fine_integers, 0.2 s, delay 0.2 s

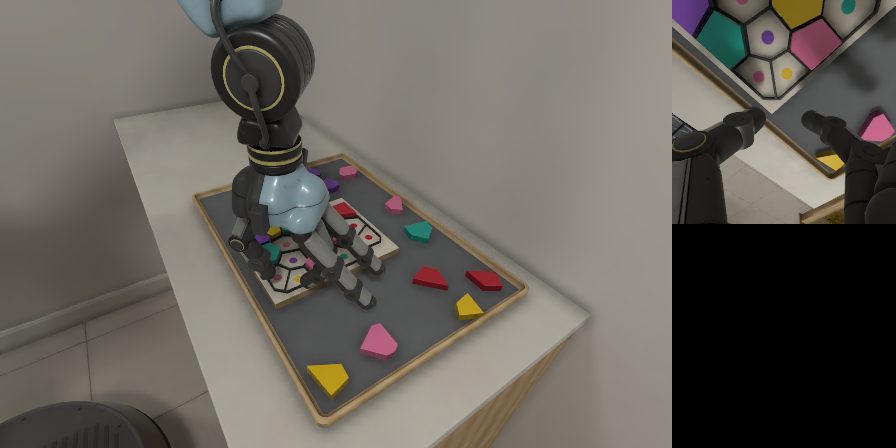R 613 -102 78, 1 1 -100, 75 -66 0, 38, tips 0 -32 176, 30 124 157, 0 29 178, -30 121 160. Camera 509 -448 444, 37 70 -62, 89 -45 2
61275,-10242,7788,-28572,-12992,-108,3761,0,-3166,17570,3034,12445,15727,0,2925,17820,-3034,12104,16026

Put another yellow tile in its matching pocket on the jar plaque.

61126,-20030,7764,-31364,-870,-3,3813,0,-3172,17578,3034,12488,15709,0,2943,17813,-3034,12407,15723
